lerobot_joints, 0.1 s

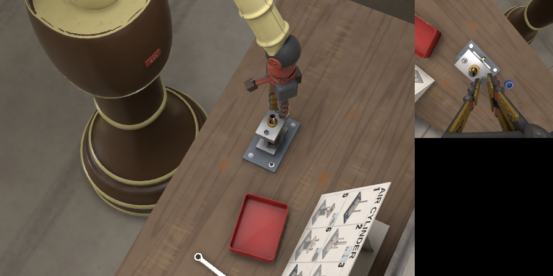R joints -9 29 31 91 0 29 -50, 590 91 140, 0 -1 -100, -87 50 0, 19. Torso joints 412. Camera 1104 -602 1767, -34 28 -90, 75 66 -8
{"j1.pos": -9.2, "j2.pos": 29.4, "j3.pos": 30.9, "j4.pos": 90.8, "j5.pos": -0.5, "j6.pos": 28.6, "j7.pos": -50.4, "grip.pos": 14, "t1.pos": 412.0}

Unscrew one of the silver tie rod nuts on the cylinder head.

{"j1.pos": -9.1, "j2.pos": 29.3, "j3.pos": 31.0, "j4.pos": 90.6, "j5.pos": -0.3, "j6.pos": 28.6, "j7.pos": -31.7, "grip.pos": 7, "t1.pos": 412.0}
